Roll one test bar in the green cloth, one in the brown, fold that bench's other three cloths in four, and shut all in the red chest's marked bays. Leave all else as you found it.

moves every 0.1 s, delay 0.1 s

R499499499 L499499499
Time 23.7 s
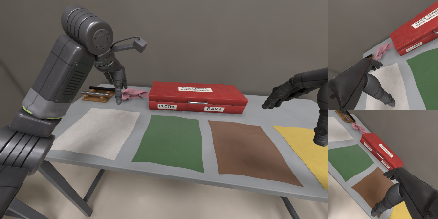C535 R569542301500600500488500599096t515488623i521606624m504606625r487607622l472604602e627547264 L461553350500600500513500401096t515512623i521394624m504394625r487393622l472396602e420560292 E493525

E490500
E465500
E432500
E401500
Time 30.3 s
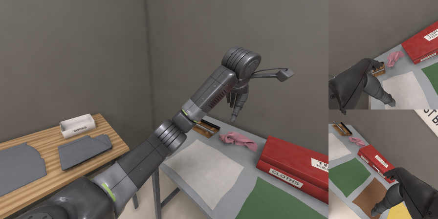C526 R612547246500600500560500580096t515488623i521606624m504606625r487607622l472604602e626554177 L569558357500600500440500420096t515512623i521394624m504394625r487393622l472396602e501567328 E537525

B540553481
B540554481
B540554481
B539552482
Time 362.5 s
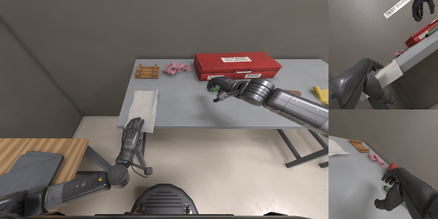C550 R559604361491594533477466591060t515509624i521584625m504584625r487585622l472587610e627567269 L470635327511562578491579439093t515506624i521402626m504396625r487398622l472400605e388611247 E500549

L501501511515500498500t500497500i500500499m500507500r500505500l500503502e509507504
L500501510511500498500t500498499i500504498m500510500r500505500l500504502
L500500509508500498500t500496500m500506500r500506500l500503501
L499498508505500499500t500496500i501503498m500505500r500505500l500503501
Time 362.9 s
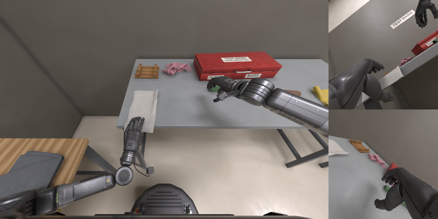C550 R559604361491594533477466591060t515509624i521584625m504584625r487585622l472587610e627567269 L470635331513545588494589456078t515500625i520408627m504405625r487404621l473405607e392614248 E500549

L499497506503500500500t500495500i501506499m500505500r500505500l500503501
L499497503502500500500i500505500m500505500r500505500l500506501
L499497500t500495500i500505500m500506500r500507500l500507501
L499497499t500496500i500505500m500505500l500507501
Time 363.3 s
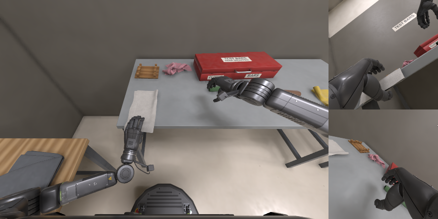C550 R559604361491594533477466591060t515509624i521584625m504584625r487585622l472587610e627567269 L470634333513541590494591460067t515494624i521414625m504411625r487411621l473412609e393615249 E500549

L499497498t500495500i500505500m500506500r500505500l500505500
L499497497i500505500m500505500r500505500l500505500
L499497497t500495500i500505500m500505500r500505500l500504500
L499497498t500496500i500505500m500505500r500505500l500504500
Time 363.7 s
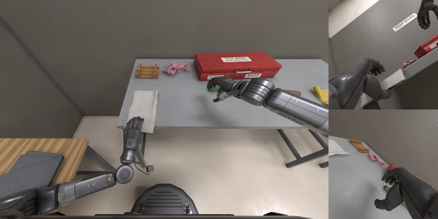C550 R559604361491594533477466591060t515509624i521584625m504584625r487585622l472587610e627567269 L470633332513541590494591460055t515489624i521420625m504418625r487418621l473419609e392614249 E500549

L499496498499500500500t500495500i500505500m500505500r500505500l500505500
L499496497498500500500t500491500i500505500m500505500r500505500l500505500
L500496497497500500500t500495500i500505500m500505500r500505500l500505500
L499497498497500501500t500496500i500505500m500505500r500505500l500505500
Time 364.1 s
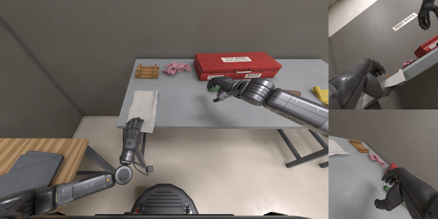C550 R559604361491594533477466591060t515509624i521584625m504584625r487585622l472587610e627567269 L470632331513543589494590458041t515481625i521426625m504425625r487424622l473425609e391614248 E500549

L499497499498500501500t500496500i500505500m500505500r500505500l500503500
Lt500496500i500503500m500505500r500504500
Li500501500m500501500r500503500l500501500
Lt500490498i500506499m500503499r500507500l500505500
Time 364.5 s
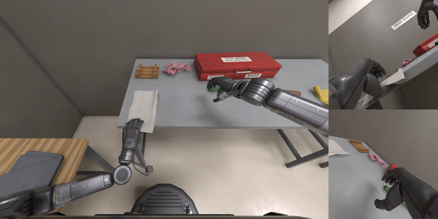C550 R559604361491594533477466591060t515509624i521584625m504584625r487585622l472587610e627567269 L470631331512545588493589455031t515477625i521431625m504431625r487430621l473429609e391613248 E500549

Lt500499500i500501500m500501500r500501500l499500500
Lt499500500i500499500r500499500l500498500
Lt500503501r500497500
hold
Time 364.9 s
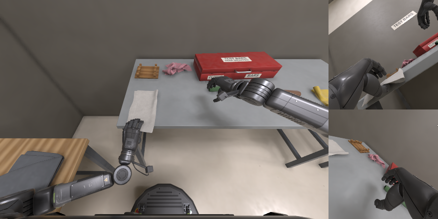C550 R559604361491594533477466591060t515509624i521584625m504584625r487585622l472587610e627567269 L470631331512545588493589455027t515474624i521433625m504432625r487432622l472429609e391613248 E500549

L500500501
hold
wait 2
L500499499499500500500t500496500i500503500m500503500r500503500l500504500
Lt500494499i500502500m500501500r500506500l500506500
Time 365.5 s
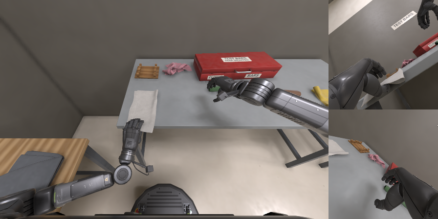C550 R559604361491594533477466591060t515509624i521584625m504584625r487585622l472587610e627567269 L470631331513545588493589455028t515475625i521432625m504432625r487431622l472429609e391613248 E500549

L499499499499500500500t500497500m500502500r500502500l500502500
L499499500499500500500t500496500i500504500m500505500r500504500l500504500
L499499500499500500500t500496500r500505500l500505500
Lt500496500i500505500m500505500
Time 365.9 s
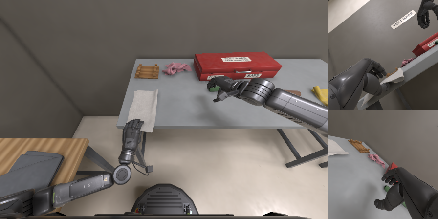C550 R559604361491594533477466591060t515509624i521584625m504584625r487585622l472587610e627567269 L470631331513547588493588454021t515470624i521435625m504435625r487436622l472433609e391613248 E500549

Lt500496500i500505500m500505500r500504500l500504500
Lt500499500i500501500m500501500r500504500l500504500
Lt500492498i500504499m500502499r500504500l500505500
Lt500498500i500502500m500501500r500499500l501500500
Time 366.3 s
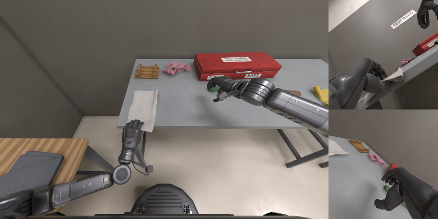C550 R559604361491594533477466591060t515509624i521584625m504584625r487585622l472587610e627567269 L470631331512547587493588454010t515466624i521440625m504441625r487442622l472440609e390613248 E500549

Lt500497500i500504500m500505500r500504500l500504500
L499499500t500498501i500503501r500505500l500505500
Lt500496500i500505500m500505500
Lt500496500i500506500m500505500r500506500l501506500
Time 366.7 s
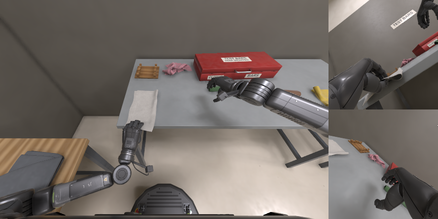C550 R559604361491594533477466591060t515509624i521584625m504584625r487585622l472587610e627567269 L470631331512547587493588454003t515462624i521444626m504445625r487446622l472445609e390613248 E500549

Lt500494500i500507499m500505500r500505500
Li500508498m500506499
Lt500493498i499506498m500503499
Lt501484494i499510496m501506497
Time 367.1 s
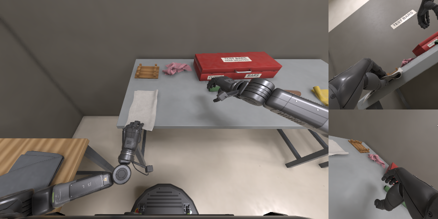C550 R559604361491594533477466591060t515509624i521584625m504584625r487585622l472587610e627567269 L470631331512547587493588454000t515462626i522447626m504448627r487452622l473450609e390613248 E500549

Lt502476490i498515494m501508496
Lt502473489i498516494m501508496
hold
hold
hold
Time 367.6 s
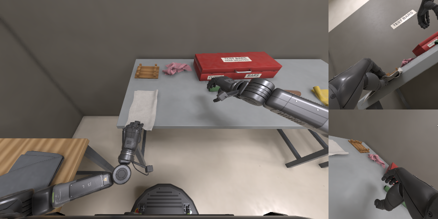C550 R559604361491594533477466591060t515509624i521584625m504584625r487585622l472587610e627567269 L470631331512547587493588454000t514461625i519448626m504449626r487453622l473451609e390613248 E500549

hold
L500496501499500500500
L500493502498500500500
L500489505496500500500
L500485507494500501500
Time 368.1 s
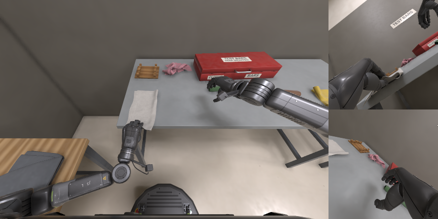C550 R559604361491594533477466591060t515509624i521584625m504584625r487585622l472587610e627567269 L470629331512549586493587452000t514461625i519448626m504449626r487453622l473451609e390613248 E500549

L500483509493499501500
L501483510493499501500
L501482512493500501500
L501481515492500501500e499492519
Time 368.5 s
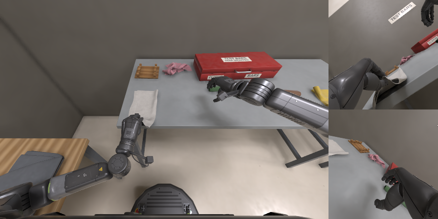C550 R559604361491594533477466591060t515509624i521584625m504584625r487585622l472587610e627567269 L470623335511558581492582443000t514461625i519448626m504449626r487453622l473451609e390611252 E500549

L500480518491499501500e500490524
L500480521490499501500
L501481522489500501500
L501482523489500502500
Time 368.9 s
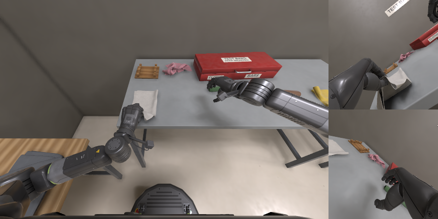C550 R559604361491594533477466591060t515509624i521584625m504584625r487585622l472587610e627567269 L471615344509569572491573432000t514461625i519448626m504449626r487453622l473451609e390607261 E500549

L501486522489500502500
L500489521488499501500
L500489522487499501500
L501491522487500502500
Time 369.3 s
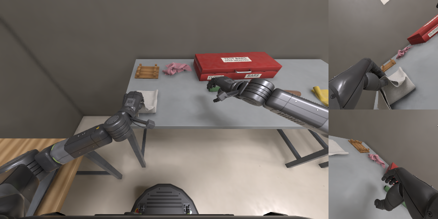C550 R559604361491594533477466591060t515509624i521584625m504584625r487585622l472587610e627567269 L471610353507581559490559420000t514461625i519448626m504448626r487453622l473451609e393603273 E500549

L501493522487499502500e510483527
L500495523487499501500
L500499524486499501500
L500503526486499501500
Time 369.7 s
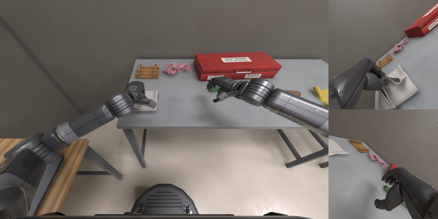C550 R559604361491594533477466591060t515509624i521584625m504584625r487585622l472587610e627567269 L471608363504591541490542410000t514461625i519448626m504448627r487453622l473451609e397596284 E500549

L501506526486499501500
L501510527486499502500
L500512525487499502500
L500512522488499501500
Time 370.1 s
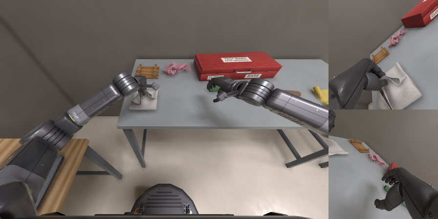C550 R559604361491594533477466591060t515509624i521584625m504584625r487585622l472587610e627567269 L472612374502598520491520403000t514461625i519448626m504448627r487453622l473451609e405591294 E500549

L500510518490500500500
L500509516491500501500
L499509514492500501500
L500508512493500501500
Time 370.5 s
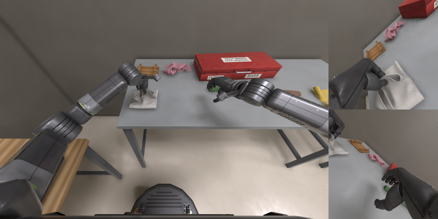C550 R559604361491594533477466591060t515509624i521584625m504584625r487585622l472587610e627567269 L472618381500600504491504401000t514461625i519448626m504448627r487453622l473451609e413588300 E500549

L500508511494500501500
L500509510494500500500
L499510508494500500500
L499510507495500501500
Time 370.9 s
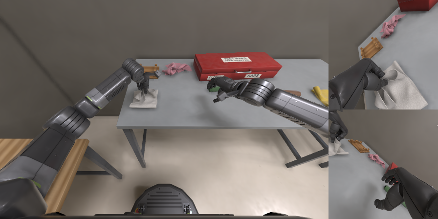C550 R559604361491594533477466591060t515509624i521584625m504584625r487585622l472587610e627567269 L472622386500600494491494401000t514461625i519448626m504448627r487453622l473451609e420585304 E500549

L499510507495499501500
L500510506495499500500
L500507504496500500500
L499504502
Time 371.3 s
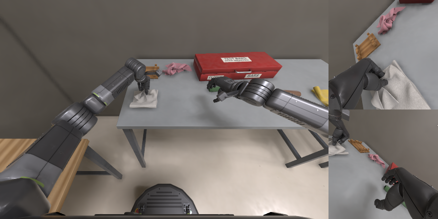C550 R559604361491594533477466591060t515509624i521584625m504584625r487585622l472587610e627567269 L473627389499599485491485401000t514461625i519448626m504448627r487453622l473451609e426584306 E500549

L499502500
L499500499500500500500
L499499499
hold
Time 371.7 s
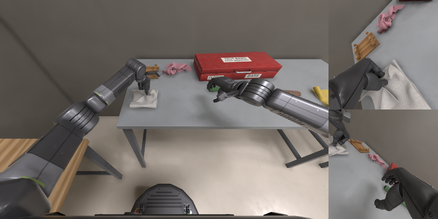C550 R559604361491594533477466591060t515509624i521584625m504584625r487585622l472587610e627567269 L473628389498599485491484402000t514461625i519448626m504448627r487453622l473451609e428583307 E500549

hold
hold
hold
L498499498
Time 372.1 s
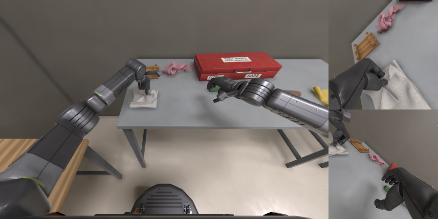C550 R559604361491594533477466591060t515509624i521584625m504584625r487585622l472587610e627567269 L473628389498599485491484402000t514461625i519448626m504448627r487453622l473451609e428583307 E500549

hold
hold
hold
hold
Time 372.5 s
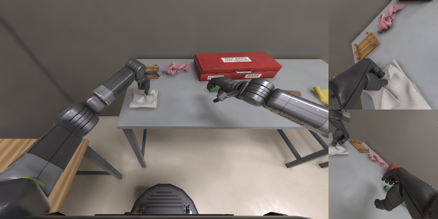C550 R559604361491594533477466591060t515509624i521584625m504584625r487585622l472587610e627567269 L472628389498599485491485402000t514461625i519448626m504448627r487453622l473451609e427584306 E500549

hold
L499498500502500500500
L499498502504500500500t503477491i501513495m500507496
L499499503505500499500t502490496i501504498m500500498r500494500l499495500
L499499504506500499500t501496498i501501499r500495500l500496500
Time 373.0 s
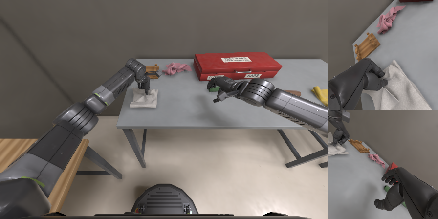C550 R559604361491594533477466591060t515509624i521584625m504584625r487585622l472587610e627567269 L472628390498599487491487401000t514461625i520448626m504448627r487453622l473451609e427584306 E500549

L499498505507500499500t500504499i500491501m501494499r500489500l499490500e493502498
L499498506508500499500t500498499i500496499m500499499r500497500l500496500
L499497507508500499500t501503499i500490498m500494500r500494500l500494500
L500497506507500499500t500500499i500496498m500499500r500499500l500498500
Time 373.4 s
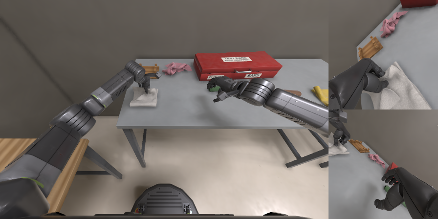C551 R559604361491594532477466591060t515509624i521584625m504584625r487585622l472587610e627567269 L472627393500600498491498400004t515463625i521445627m504444625r487444622l472442609e424585305 E500549

L500498505506500499500t500506500i500493500m500494500r500494500l500493500
L500498503504500500500t500511500i500491501m500490500r500490500l499489500
L499498501502500500500t500515500i500487500m500485500r500487500l499486500
Lt500517500i500484500m500484500r500485500l500487500
